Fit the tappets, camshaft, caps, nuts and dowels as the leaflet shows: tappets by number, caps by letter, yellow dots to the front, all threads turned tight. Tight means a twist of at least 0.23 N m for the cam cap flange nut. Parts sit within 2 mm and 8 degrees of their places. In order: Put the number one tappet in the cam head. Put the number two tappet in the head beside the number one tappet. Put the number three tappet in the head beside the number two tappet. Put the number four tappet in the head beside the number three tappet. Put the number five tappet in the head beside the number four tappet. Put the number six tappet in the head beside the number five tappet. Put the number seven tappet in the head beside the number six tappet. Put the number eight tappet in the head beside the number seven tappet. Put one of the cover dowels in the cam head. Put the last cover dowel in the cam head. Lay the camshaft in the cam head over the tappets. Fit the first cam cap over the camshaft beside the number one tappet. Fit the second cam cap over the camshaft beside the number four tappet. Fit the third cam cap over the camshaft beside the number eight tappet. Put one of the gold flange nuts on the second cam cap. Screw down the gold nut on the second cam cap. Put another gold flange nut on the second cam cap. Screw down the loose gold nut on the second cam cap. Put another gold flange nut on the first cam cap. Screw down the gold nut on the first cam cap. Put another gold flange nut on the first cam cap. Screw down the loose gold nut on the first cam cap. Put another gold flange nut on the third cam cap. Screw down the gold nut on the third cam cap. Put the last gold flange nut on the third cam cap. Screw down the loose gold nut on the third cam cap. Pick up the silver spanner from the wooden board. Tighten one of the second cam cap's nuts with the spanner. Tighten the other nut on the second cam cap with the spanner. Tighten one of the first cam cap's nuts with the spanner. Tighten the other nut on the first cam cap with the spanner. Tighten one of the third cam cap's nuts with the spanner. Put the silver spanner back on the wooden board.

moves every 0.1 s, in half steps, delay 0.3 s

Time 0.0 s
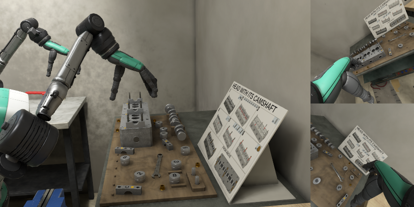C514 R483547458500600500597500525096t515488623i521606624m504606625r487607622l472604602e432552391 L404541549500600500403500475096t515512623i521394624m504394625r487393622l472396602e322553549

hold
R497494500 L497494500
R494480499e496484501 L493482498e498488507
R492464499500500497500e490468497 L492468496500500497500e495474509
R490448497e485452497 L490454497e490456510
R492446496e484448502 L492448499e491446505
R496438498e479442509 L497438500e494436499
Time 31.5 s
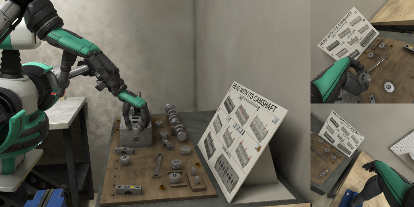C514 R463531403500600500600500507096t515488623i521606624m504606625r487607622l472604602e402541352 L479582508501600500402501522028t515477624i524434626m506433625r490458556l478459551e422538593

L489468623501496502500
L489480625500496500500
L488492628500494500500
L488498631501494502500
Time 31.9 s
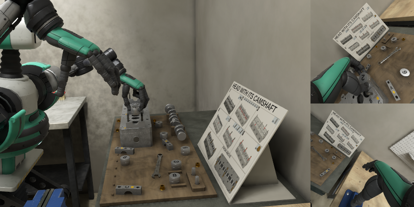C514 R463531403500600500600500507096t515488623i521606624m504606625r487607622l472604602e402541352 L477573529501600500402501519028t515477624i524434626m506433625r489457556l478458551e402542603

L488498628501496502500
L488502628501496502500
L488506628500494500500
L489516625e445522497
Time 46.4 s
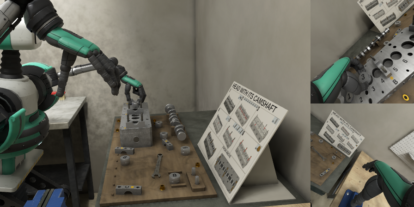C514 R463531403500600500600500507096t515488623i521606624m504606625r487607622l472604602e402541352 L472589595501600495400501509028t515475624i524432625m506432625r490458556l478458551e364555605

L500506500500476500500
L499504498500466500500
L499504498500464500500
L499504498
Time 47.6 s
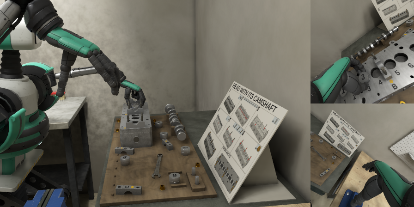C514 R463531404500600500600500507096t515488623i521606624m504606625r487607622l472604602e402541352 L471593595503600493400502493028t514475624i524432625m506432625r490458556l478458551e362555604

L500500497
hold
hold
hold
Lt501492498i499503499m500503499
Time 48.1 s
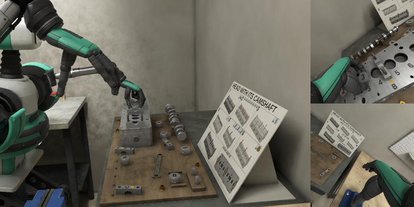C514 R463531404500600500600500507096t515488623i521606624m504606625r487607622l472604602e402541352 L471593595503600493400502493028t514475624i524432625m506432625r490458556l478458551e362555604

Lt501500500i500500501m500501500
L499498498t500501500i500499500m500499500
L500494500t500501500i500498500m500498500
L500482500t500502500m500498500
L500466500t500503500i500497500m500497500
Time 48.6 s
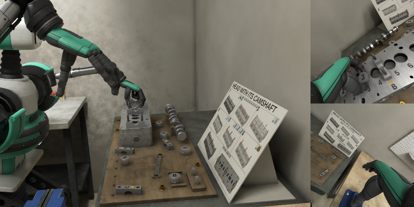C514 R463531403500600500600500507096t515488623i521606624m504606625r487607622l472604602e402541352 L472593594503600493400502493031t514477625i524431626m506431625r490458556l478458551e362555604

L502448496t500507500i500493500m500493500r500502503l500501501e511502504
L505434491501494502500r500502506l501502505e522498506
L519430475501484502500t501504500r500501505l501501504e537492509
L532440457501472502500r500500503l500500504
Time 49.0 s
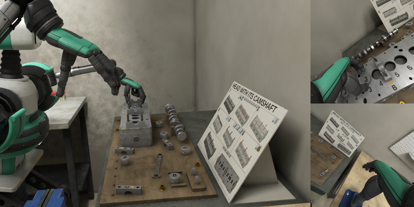C514 R463531403500600500600500507096t515488623i521606624m504606625r487607622l472604602e402541352 L472586594503600493400502492042t514482625i524425625m506425625r490459558l478459552e363555605

L548462435504460502500m500499500r500500502l501501504
L559486419504450502500r500500502l501501504
L564512413504444502500r500500502
L564530413504442502500r500500502
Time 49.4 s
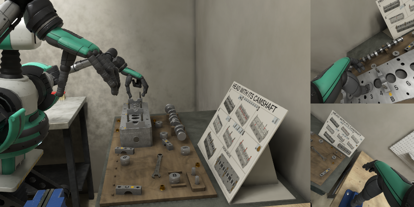C514 R463531403500600500600500507096t515488623i521606624m504606625r487607622l472604602e402541352 L477576586503600494403502475046t515484625i524423625m506423625r490459562l478460557e374552607

L562548414502444503500r500500502e636472476
L560558418502446503500e636474460
L557566420502448503500r500500501
L554572423502450503500
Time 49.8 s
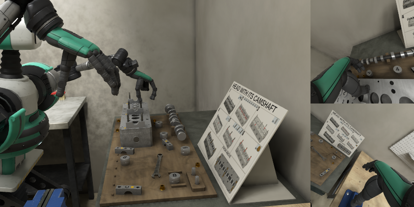C514 R463531403500600500600500507096t515488623i521606624m504606625r487607622l472604602e402540352 L490581569502600498420500440047t515484625i524423625m506422625r490459565l479461559e400546604

L547570433501458502500
L540562447501466502500
L526546465500476500500
L516530478500484500500
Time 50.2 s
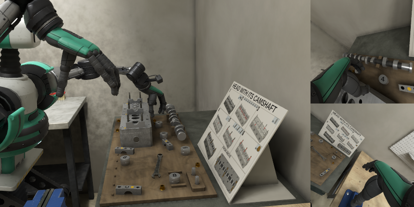C514 R463531403500600500600500507096t515488623i521606624m504606625r487607622l472604602e401540352 L501595553500600500445500417047t515484625i524423625m506422625r490460566l479461559e425545592

L507514489
hold
hold
hold
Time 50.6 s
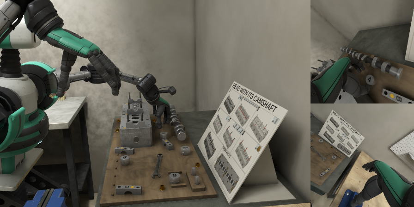C514 R463531403500600500600500507096t515488623i521606624m504606625r487607622l472604602e401540352 L505602548500600500456500410047t515484625i524423625m506422625r490460566l479461559e433548585

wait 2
L498514501
L498530501e500504503
L498544501
L500544500
L500532500
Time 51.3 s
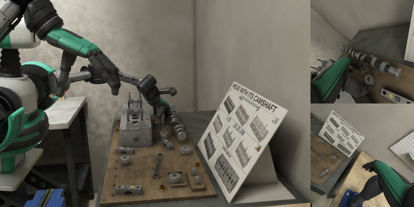C514 R463531403500600500600500507096t515488623i521606624m504606625r487607622l472604602e402540352 L504605548500600500456500410047t515484625i524423625m506422625r490460566l479461559e433549585

L498520501
L498510501
hold
L500500500
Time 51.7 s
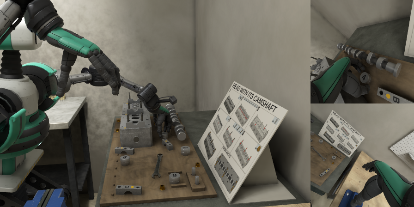C514 R463531403500600500600500507096t515488623i521606624m504606625r487607622l472604602e402541352 L505612548500600500456500410047t515484625i524423625m506422625r490460566l479461559e433551585

hold
Lt500497500i500503500m500502500
Lt500495500i500505500m500505500
Lt500495500i500505500
Lt500495500i500505500m500505500
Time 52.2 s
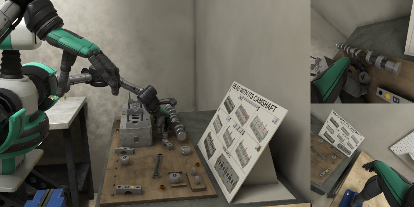C514 R463531403500600500600500507096t515488623i521606624m504606625r487607622l472604602e402541352 L504613548500600500456500410047t515484625i524423625m506422625r490460566l479461559e433551585

Lt500496500i500505500m500505500
Lt500496500i500505500m500505500
Lt500495500i499500500m500505500
Lt499500500i500499500m500502500
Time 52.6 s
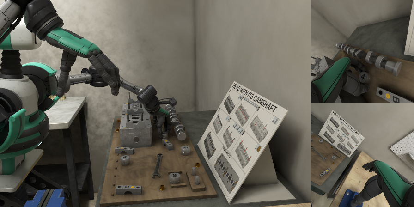C514 R463531403500600500600500507096t515488623i521606624m504606625r487607622l472604602e402541352 L504613548500600500456500410034t515478625i524429625m506428625r490460566l479461559e433551585

Lt500495499i500504499m500502499
Lt501490497i500506499m500504498r500500497l500500497
L500498500t501491498l501500497
L498484501t501490498i499505499r500500497
L495468504500502500500r500500497l501499498
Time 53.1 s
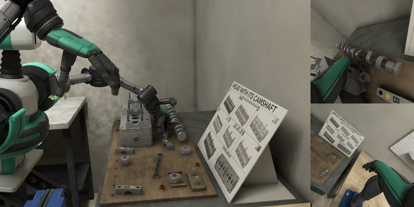C514 R463531403500600500600500507096t515488623i521606624m504606625r487607622l472604602e402541352 L504613548500600500456500410029t515476624i524431625m506432625r490460564l479461558e433551585

L490446510500506500500l500500498
L482430519500510500500m500504499r500500497l500500498
L472414532500518500500t501489498i499506499m500505499r500499497l500500498e451466538
L462408542500524500500t501488497m500506498l500499498
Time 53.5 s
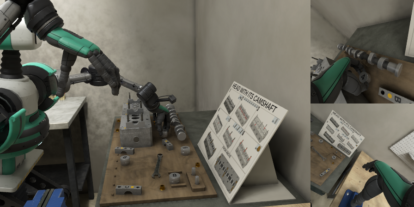C514 R463531403500600500600500507096t515488623i521606624m504606625r487607622l472604602e402541352 L504607549500600500454500411029t515475624i524431625m506432625r490460561l479460555e432550587

L453408554500530500500t501486497i499507499r500499498l500499498
L445416560500532500500i499507498r500499498l500499498
L440422567500536500500t501487497
L438428571500540500500r500499499l500499499
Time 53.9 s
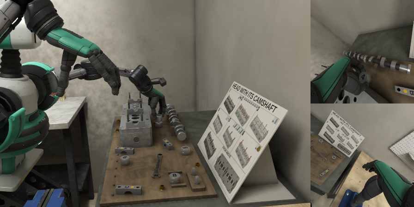C514 R463531403500600500600500507096t515488623i521606624m504606625r487607622l472604602e402540352 L497589557500600500441500419028t515475624i524431626m506432625r490459558l478460553e419544596

L435436576498542501500
L432448576501542502500
L436474570501538502500
L445504560500534500500
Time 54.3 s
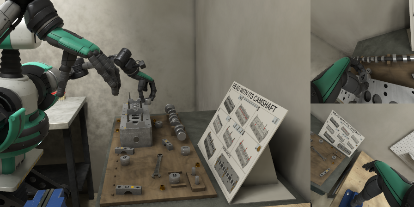C514 R463531403500600500600500507096t515488623i521606624m504606625r487607622l472604602e402540352 L483573573501600499419500441028t515475624i524432625m506432625r490458556l478458551e396545605

L463538544500524500500
L478562527501514502500
L491570512501506502500e468516497
L497564502e482514499
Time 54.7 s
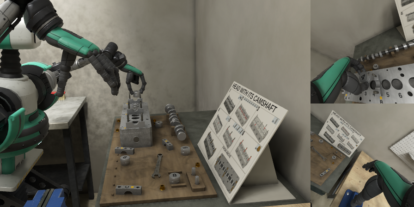C514 R463531403500600500600500507096t515488623i521606624m504606625r487607622l472604602e402540352 L474574584501600500409501458028t515475624i524432625m506432625r490458556l478458551e376550607

L500544500
L500522500
L500508500
L499502498
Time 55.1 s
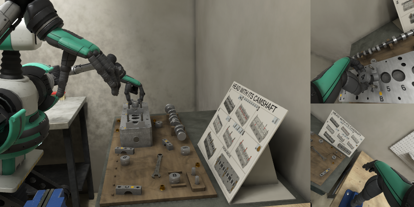C514 R463531403500600500600500507096t515488623i521606624m504606625r487607622l472604602e402541352 L473587585500600501408500461028t515475624i524432625m506432625r490458556l478458551e371553606

hold
L500500500
hold
hold
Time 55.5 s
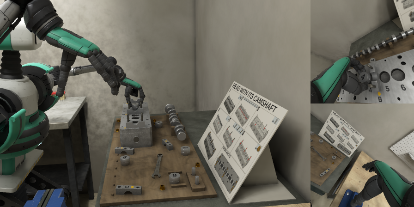C514 R463531403500600500600500507096t515488623i521606624m504606625r487607622l472604602e402541352 L472588585500600500408500461028t515475624i524432625m506432625r490458556l478458551e371553606

hold
L498506497498502501500
L497514492
L498516494
L500512497499502498500
L500506500500512497500
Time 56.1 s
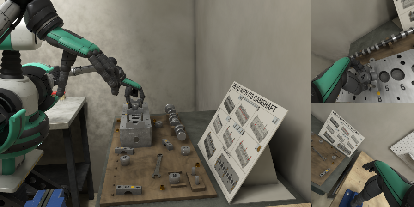C514 R463531403500600500600500507096t515488623i521606624m504606625r487607622l472604602e402541352 L472590584500600500408500462028t515475624i524432625m506432625r490458556l478458551e370553606

L500504500502524499500
L500502500500534500500
L500504500500534500500
L500506500
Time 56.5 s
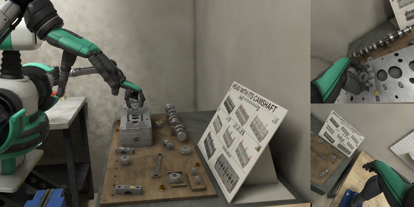C514 R463531403500600500600500507096t515488623i521606624m504606625r487607622l472604602e402541352 L472591584500600500405500469028t515475624i524432625m506432625r490458556l478458551e369553606

L500508500500502500500
L500506500500490500500
L499506498500486500500
L499502498499490498500
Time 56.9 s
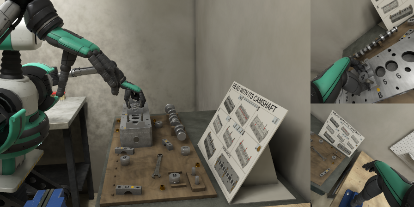C514 R463531403500600500600500507096t515488623i521606624m504606625r487607622l472604602e402541352 L472593584500600500401500483028t515475624i524432625m506432625r490458556l478458551e367553606

hold
hold
Lt501490498i499505499m500505499
L500498500501500502500t500497500i500502500m500502500
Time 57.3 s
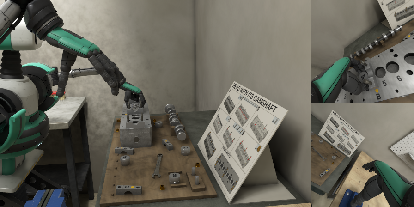C514 R463531403500600500600500507096t515488623i521606624m504606625r487607622l472604602e402541352 L472594584501600500403501477028t515475624i524432625m506432625r490458556l478458551e367553606

Lt500501500i500499500m500499500
L500494500t500501500i500499500
L499482498t500501500i500498500m500498500
L500464500t500502500i500498500m500498500
L500440500t500506500i500493500m500493500r500501502l501502502
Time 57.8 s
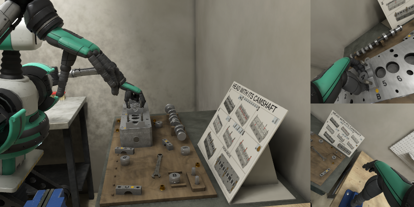C514 R463531403500600500600500507096t515488623i521606624m504606625r487607622l472604602e402541352 L472593584500600500403500477031t515477625i524430626m506431625r490458556l478458551e367553606

L502422499t500507500m500493500r500502506l501503503
L505416491l500501505
L512422480501502502500i500498500l500500503
L527448459504506502500r500500502l500500502
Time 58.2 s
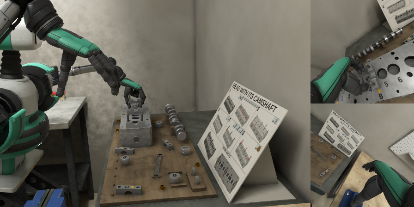C514 R463531403500600500600500507096t515488623i521606624m504606625r487607622l472604602e402541352 L472585584500600500403500477040t515481625i524425626m506426625r490458558l479460552e369552606

L542478440507508502500r500500502l500500502
L553510421510510503500r500500502e584478501
Re494496499 L561530409511512501500r500500502l501500502e591474493
L564540403511512501500r500500502e599476487
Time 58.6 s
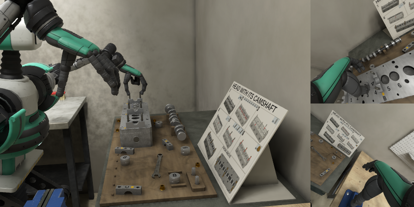C514 R463531403500600500600500507096t515488623i521606624m504606625r487607622l472604602e402541352 L476572579500600502402500479047t515484625i524422626m506423625r490460563l478461556e381549607

L565544401510512500500l500500501e604478477
L565546401510512500500l500500501e605484469
L566542403512512499500e605486459
L564544403512512499500e605490449
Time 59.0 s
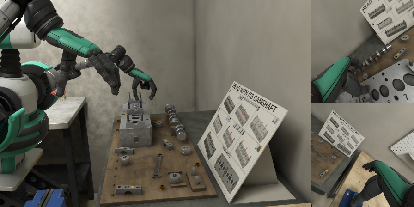C514 R463531403500600500600500507096t515488623i521606624m504606625r487607622l472604602e402540352 L489579558498599510401500488047t515484625i524422626m506422625r490460566l479461559e401545604

L565540401510512500500
L562544401510514500500
L565544401512514499500
L565546401512512499500e586504415
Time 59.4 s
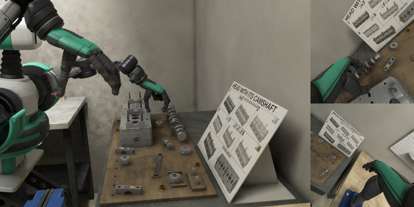C514 R463531403500600500600500507096t515488623i521606624m504606625r487607622l472604602e402540352 L502587538499598518400500496047t515484625i524422626m506422625r490460566l479461559e422542594

L564544403509512498500e577506413
L557538413509512498500e563508415
L548534428508510497500
L535522447505508496500
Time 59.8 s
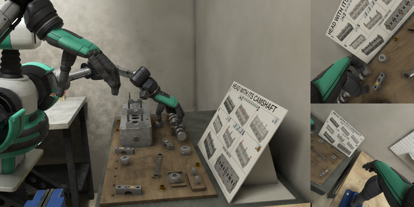C514 R463531403500600500600500507096t515488623i521606624m504606625r487607622l472604602e402540352 L514595521500597525400499504047t515484625i524422626m506422625r490460566l479461559e440543576

L523516467503504498500
L512506486502502499500
hold
hold
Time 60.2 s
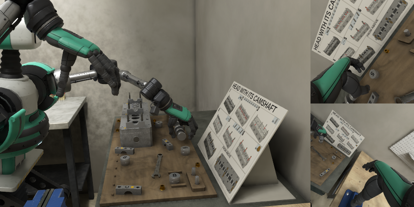C514 R463531403500600500600500507096t515488623i521606624m504606625r487607622l472604602e402540352 L522601507503595530401500511047t515484625i524422626m506422625r490460566l479461559e447545564

L500500500
hold
hold
hold
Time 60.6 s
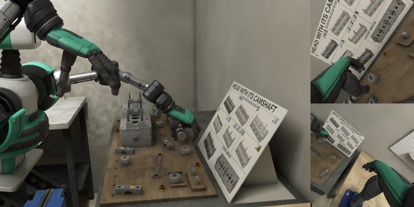C514 R463531403500600500600500507096t515488623i521606624m504606625r487607622l472604602e402540352 L523602506503595530401500511047t515484625i524422626m506422625r490460566l479461559e448546563

hold
hold
L500498503
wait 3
L500514503
L501530504
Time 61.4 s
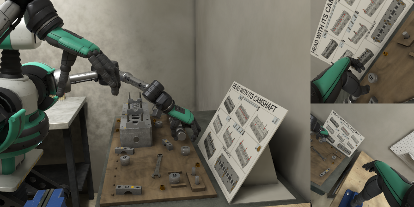C514 R463531403500600500600500507096t515488623i521606624m504606625r487607622l472604602e402540352 L524602506503595530401500511047t515484625i524422626m506422625r490460566l479461559e448546564

L501546504
L501546502
L500536500
L500520500
L500510500
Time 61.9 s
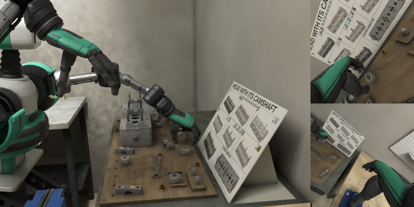C514 R463531403500600500600500507096t515488623i521606624m504606625r487607622l472604602e402540352 L524608507503595530401500511047t515484625i524422626m506422625r490460566l479461559e448549564

hold
hold
hold
Lt500494500i500506500m500505500
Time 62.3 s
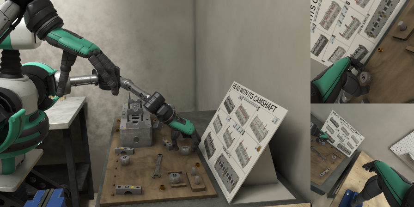C514 R463531403500600500600500507096t515488623i521606624m504606625r487607622l472604602e402540352 L524613507503595530401500511047t515484625i524422626m506422625r490460566l479461559e448551563

hold
Li500506500m500505500
Lt500495500i500506500m500505500
Lt500495500i500506500m500505500
Lt500495500i500501500m500505500
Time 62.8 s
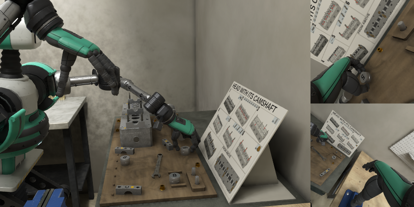C514 R463531403500600500600500507096t515488623i521606624m504606625r487607622l472604602e402540352 L524613507503595530401500511035t515479625i524429626m506428625r490460566l479461559e448551563

Lt500500499m500505500
Lt500496499i499504499m500501499
Lt500490498i499508498m500503498r500500498l500500499
Lt501487497m500504498r500500497l501500497
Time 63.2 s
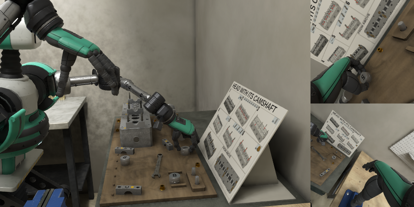C514 R463531403500600500600500507096t515488623i521606624m504606625r487607622l472604602e402540352 L524613507503595530401500511031t515477625i524430626m506432626r490460566l479461559e448551563

L497490502i499506499
L495478506r500500497l501499497e496482508
L485462519500502500500i499507499r500500497
L470450536i499508498m500505498r500500497l500500498
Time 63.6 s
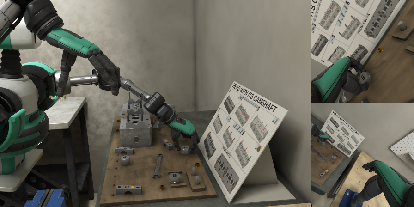C514 R463531403500600500600500507096t515488623i521606624m504606625r487607622l472604602e402540352 L524612507503595530401500511029t515476624i524431626m506432625r490460563l479461557e448551564

L453442557500504500500t501487497m500506498r500500497l500500498
L436440575500506500500t501485497i499509498l500500498
L426440588500506500500r500499497l500499498
L421442594501506502500t502485497l500499498e408478594
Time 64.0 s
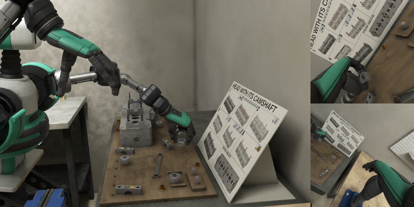C514 R463531403500600500600500507096t515488623i521606624m504606625r487607622l472604602e402541352 L518603513504595530401500513029t515476624i524432626m506432625r491460560l479460554e443546572

L420446595501506502500e401484584
L418452597501508502500r499499499l500499499e390492577
L418462599500508503500
L415474602500508503500
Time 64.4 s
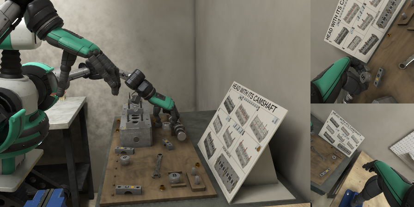C514 R463531403500600500600500507096t515488623i521606624m504606625r487607622l472604602e402541352 L501591534507595530402501518028t515475624i524432626m506432625r491459557l479459552e426542591

L416486603501506502500r500498499
L416494601501506502500
L426500590501506502500
L438506573500506503500
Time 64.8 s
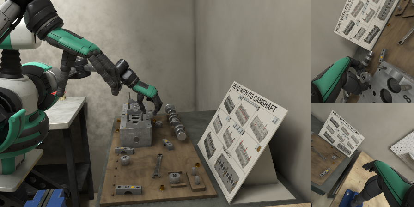C514 R463531403500600500600500507096t515488623i521606624m504606625r487607622l472604602e402541352 L485586555508595530403501523028t515475624i524432626m506432625r490457556l478458551e399546604

L458510550
L478510527
L491508512
hold
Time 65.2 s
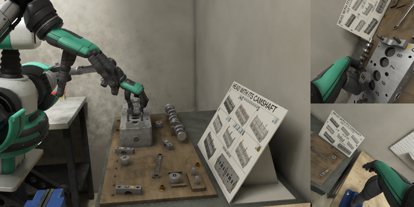C514 R463531403500600500600500507096t515488623i521606624m504606625r487607622l472604602e402541352 L474587568509595529404501526028t515475624i524432626m506432625r490457556l478458551e377551607

hold
hold
hold
hold
L498506504
